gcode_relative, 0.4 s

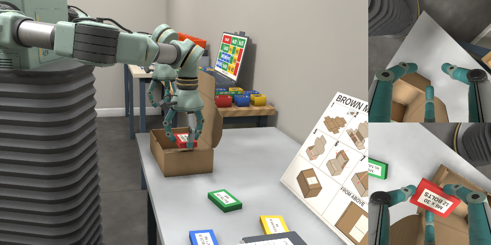R 561 -120 120, 0 0 -100, -41 91 0, 57, tips 0 -36 146, 32 18 146, -31 18 146. L 434 190 144, 0 0 -100, 0 100 0, 52, tips 0 34 146, 29 -17 147, -30 -17 146. Base. Camera 703 -1127 478, -14 95 -29, 99 15 2

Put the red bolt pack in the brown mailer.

T1 G91 G1 X-20.3 Y65.8 Z-3.9 A0.0 B0.0 C0.0 S42.0
T1 M100 (middle) 0.9 1.3 0.0
T2 G91 G1 X0.0 Y0.4 Z-0.1 A0.0 B0.0 C0.0 S51.9
